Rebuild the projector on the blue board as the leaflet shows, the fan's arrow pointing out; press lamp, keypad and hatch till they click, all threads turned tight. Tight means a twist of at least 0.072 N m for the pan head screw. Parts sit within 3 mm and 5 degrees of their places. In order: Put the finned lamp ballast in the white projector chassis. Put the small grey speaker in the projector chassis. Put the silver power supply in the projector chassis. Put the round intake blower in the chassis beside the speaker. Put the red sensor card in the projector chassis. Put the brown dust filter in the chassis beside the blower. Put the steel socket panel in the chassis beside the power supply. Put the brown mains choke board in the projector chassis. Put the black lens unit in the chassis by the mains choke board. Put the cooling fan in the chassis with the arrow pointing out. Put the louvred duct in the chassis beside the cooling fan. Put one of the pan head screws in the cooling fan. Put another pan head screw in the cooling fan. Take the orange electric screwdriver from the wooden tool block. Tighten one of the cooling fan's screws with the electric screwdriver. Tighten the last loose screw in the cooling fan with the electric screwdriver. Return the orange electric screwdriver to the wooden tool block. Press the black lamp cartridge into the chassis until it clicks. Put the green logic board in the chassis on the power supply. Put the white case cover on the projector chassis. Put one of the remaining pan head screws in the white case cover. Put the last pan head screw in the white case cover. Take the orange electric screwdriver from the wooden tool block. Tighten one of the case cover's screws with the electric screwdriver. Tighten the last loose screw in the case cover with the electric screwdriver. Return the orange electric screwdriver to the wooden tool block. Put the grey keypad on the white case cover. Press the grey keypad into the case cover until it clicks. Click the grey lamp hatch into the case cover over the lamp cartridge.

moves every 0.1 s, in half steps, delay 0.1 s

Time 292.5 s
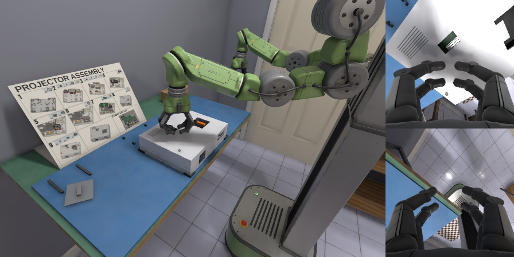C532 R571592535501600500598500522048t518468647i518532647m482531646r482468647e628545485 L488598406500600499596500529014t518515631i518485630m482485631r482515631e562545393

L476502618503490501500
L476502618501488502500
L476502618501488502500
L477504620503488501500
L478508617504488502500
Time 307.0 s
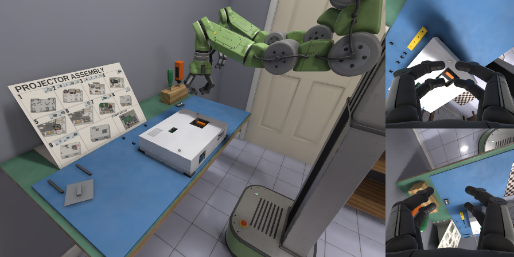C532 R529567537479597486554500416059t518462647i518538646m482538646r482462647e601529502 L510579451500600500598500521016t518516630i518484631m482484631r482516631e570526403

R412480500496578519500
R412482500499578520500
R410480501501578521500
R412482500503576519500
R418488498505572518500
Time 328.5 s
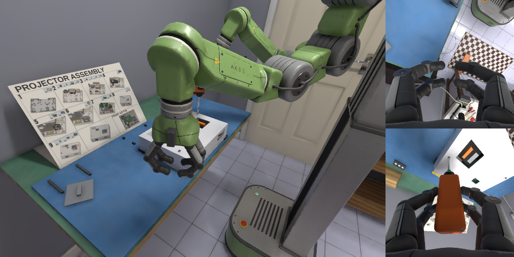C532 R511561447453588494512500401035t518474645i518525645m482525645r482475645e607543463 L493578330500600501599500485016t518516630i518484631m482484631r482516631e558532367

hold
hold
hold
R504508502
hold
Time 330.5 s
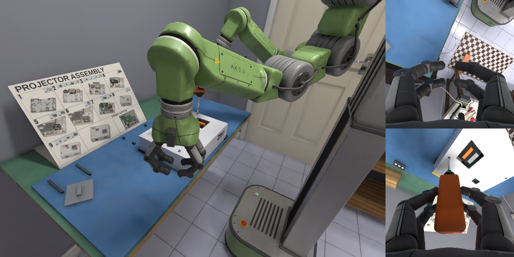C532 R511562447453588494512500401035t518474645i518525645m482525645r482475645e607543463 L493578330500600501599500485016t518516630i518484631m482484631r482516631e558532367

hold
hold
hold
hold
R503508501
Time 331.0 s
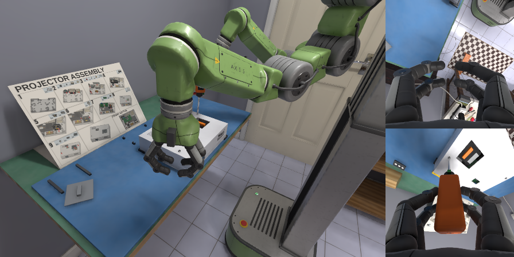C532 R511562447453588494512500401035t518474645i518525645m482525645r482475645e607543463 L493578330500600501599500485016t518516630i518484631m482484631r482516631e558532367

R503510501
R504514500
R504516500
hold
hold
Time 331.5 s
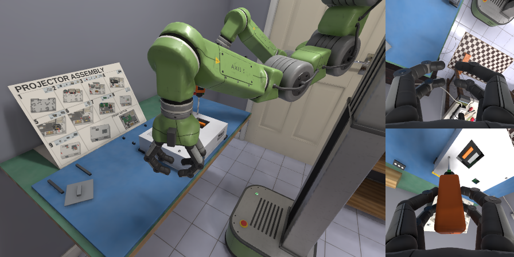C532 R511562447452588494512500401035t518474645i518525645m482525645r482475645e607543463 L494578330500600501599500485016t518516630i518484631m482484631r482516631e558532367

hold
hold
hold
hold
hold
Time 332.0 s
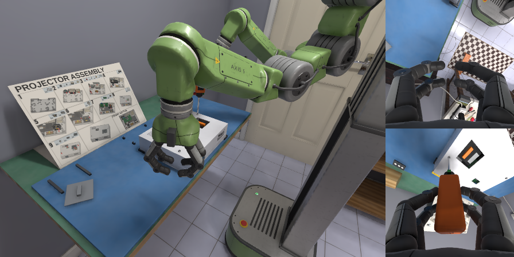C532 R510562447452588494512500401035t518474645i518525645m482525645r482475645e607543463 L493578330500600501599500485016t518516630i518484631m482484631r482516631e558532367

hold
hold
hold
hold
hold
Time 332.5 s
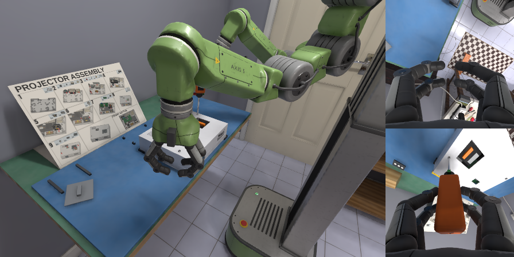C532 R511562447452588494513500401035t518474645i518525645m482525645r482475645e607543463 L493578330500600501599500485016t518516630i518484631m482484631r482516631e558532367

hold
hold
R504512502
hold
hold
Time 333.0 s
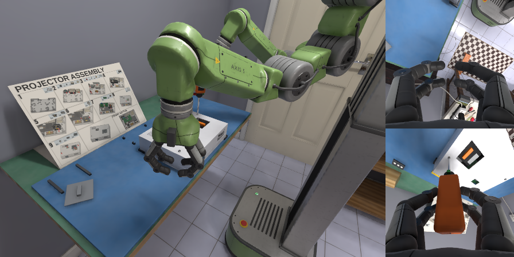C532 R511562447453588493514500401035t517474645i518525644m482526645r482476645e607543463 L493578330500600501599500485016t518516630i518484631m482484631r482516631e558532367

hold
hold
Ri500463483
hold
R504510502
R504506502
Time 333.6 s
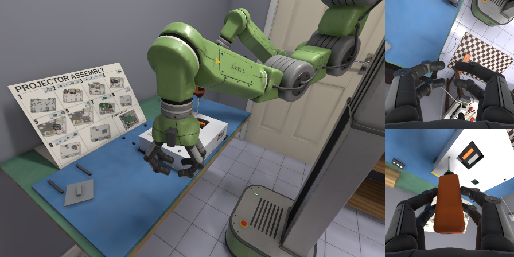C532 R511562447453588493515500401035t517473645i518525644m482525645r482476645e607543463 L493578330500600501599500485016t518516630i518484631m482484631r482516631e558532367

R504502502499504498500
R504498502500500500500
R504496502500494500500
R504494502500490500500
R504494502500490500500
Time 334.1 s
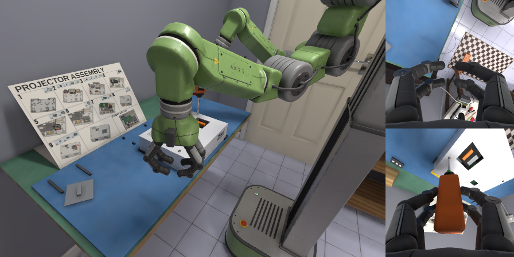C532 R511562447454588491520500402035t518474645i518525645m482525645r482475645e607543463 L493578330500600501599500485016t518516630i518484631m482484631r482516631e559532367

R504490502498492501500
R503484501i500461482
R504474500501498502500
R504470500
R503472501
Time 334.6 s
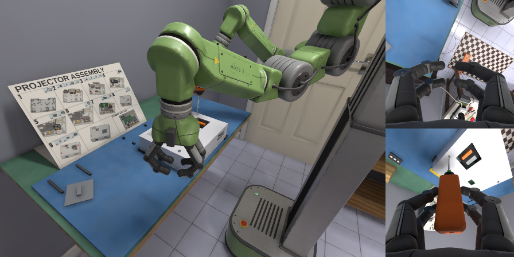C532 R511558447454588489524500403035t518474645i518526645m482525645r482475645e606542464 L493578330500600500599500485016t518516630i518484631m482484631r482516631e559532367

R503482501
R503490501
hold
hold
R500496514500504500500
R495496532500508500500
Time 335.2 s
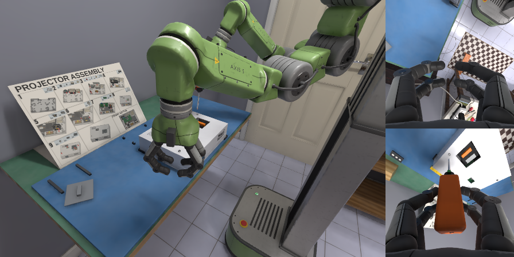C532 R511556447454588489524500403035t518474645i518526645m482525645r482475645e605540464 L493578330500600500599500485016t518516630i518484631m482484631r482516631e559532367

R486496564500514500500
R478496588500522500500
R475498604500526500500
R473500610500528500500
R473500613500528500500
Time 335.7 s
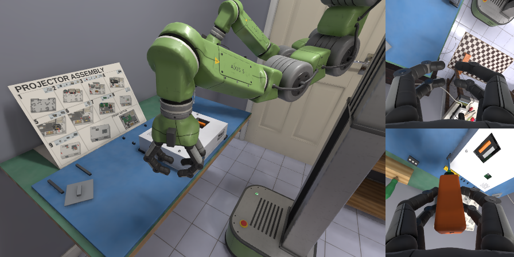C532 R505556468453588497507500400035t518474645i518526645m482525645r482475645e601539471 L493578330500600501599500485016t518516630i518484631m482484631r482516631e559532367

R473500610501528502500
R473500610501528502500
R473500610501528502500
R473500613500528500500
R472500611502528499500
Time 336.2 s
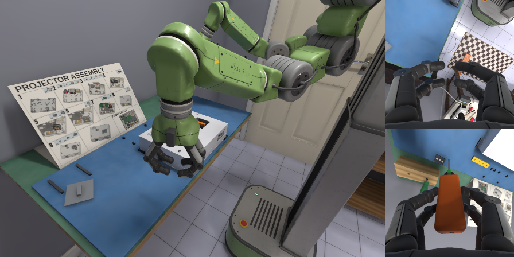C532 R496557498454588508481499402035t518474645i518526645m482525645r482475645e593534481 L493578330500600501599500485016t518516630i518484631m482484631r482516631e559532367

R472498611503528501500
R473498610501528502500
R473500610501526502500
R472500608501526502500
R475504595501524502500
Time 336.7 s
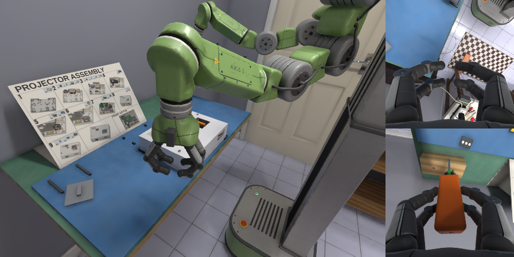C532 R487559532459589521455500411035t518474645i518526645m482525645r482475645e583524493 L493578330500600500599500485016t518516630i518484631m482484631r482516631e559532367

R482508576501520502500
R492510546501512502500
R497508521501506502500
R502504506
hold
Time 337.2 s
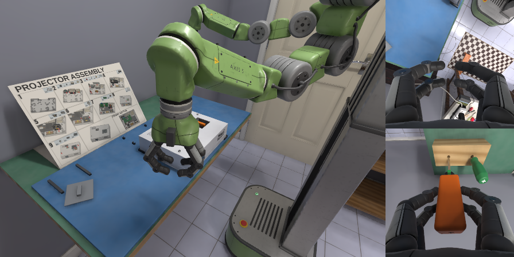C532 R484562544461589525446500416035t518474645i518526645m482525645r482475645e579518498 L493578330500600500599500485016t518516630i518484631m482484631r482516631e559532367

hold
hold
R503498501
R503502501
R504506500500502500500
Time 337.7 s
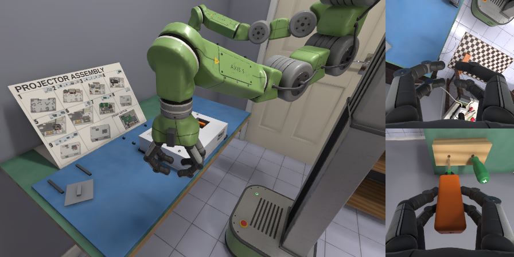C532 R484562544461589525446500416035t518474645i518526645m482525645r482475645e579518498 L493578330500600500599500485016t518516630i518484631m482484631r482516631e559532367

R504510500
R504514500500502500500
R504518500
R504526500i501460481
R503534501
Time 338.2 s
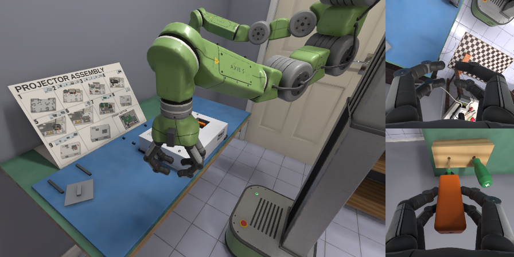C532 R484568544462589526445500417035t518474645i518526645m482525645r482475645e579519497 L493578330500600500599500485016t518516630i518484631m482484631r482516631e559532367

R503542501
R504546500
R504542500
R504532500
R504518500
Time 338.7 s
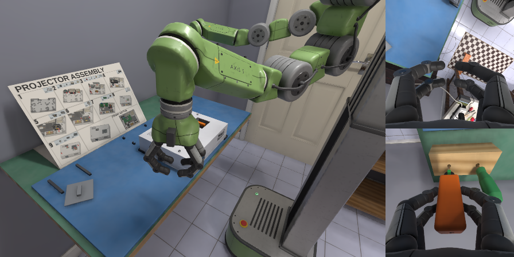C532 R484580544462589526445500417035t518474645i518526645m482525645r482475645e579521497 L493578330500600500599500485016t518516630i518484631m482484631r482516631e559532367

R504506500
hold
hold
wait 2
R503498501t500516495i500478493m500479493r500521493
Rt500499500i500499500m500499500r500501500
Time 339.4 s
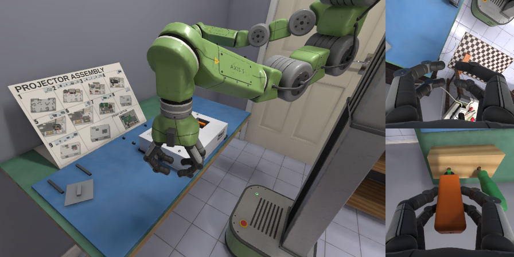C532 R483581544461589526445500417036t518474645i518526645m482526645r482475645e579521497 L493578330500600500599500485016t518516630i518484631m482484631r482516631e559532367

Ri500501500m500501500r500499500
Rt500499500i500501500m500501500
Rt500499500i500501500m500501500r500499500
Rt500498500i500502500m500501500r500499500
Rt500491500i500509500m500509500r500490500
Rt500490501i500510501m500511501r500488501
Rm500509501r500491501
